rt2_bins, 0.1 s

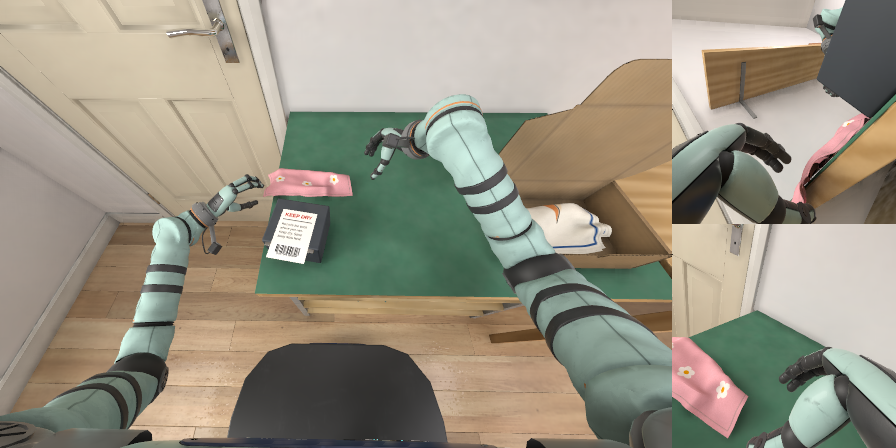R 568 -73 111, -3 42 -91, 100 8 0, 60, tips 13 2 105, 18 75 106, 4 75 105. L 551 219 12, 57 -63 -53, -35 40 -85, 45, tips 12 -10 104, 18 -68 105, 4 -68 105. Base. Camera 188 2 482, 50 1 -86, 2 -100 0

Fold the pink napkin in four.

0 128 128 128 128 128 128 65 128 128 128 128 128 128 128 128 128 128 125 128 128 128 128 116 128 127 128 128 129 129 128 129 128 128 128 128
